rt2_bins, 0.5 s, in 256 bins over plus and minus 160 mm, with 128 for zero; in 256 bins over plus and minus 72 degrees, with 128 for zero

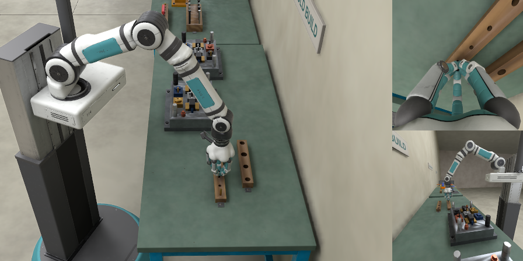R 608 122 905, 0 0 -100, 98 17 0, 2, tips 0 -7 147, 8 -2 147, 5 8 147, -7 8 146, -9 -2 147. Base. Camera 1019 -1078 2164, -30 71 -64, 92 40 1

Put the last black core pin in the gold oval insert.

0 125 131 167 128 128 128 244 128 128 128 128 128 128 128 128 128 128 128 128 128 128 128 128 128 128
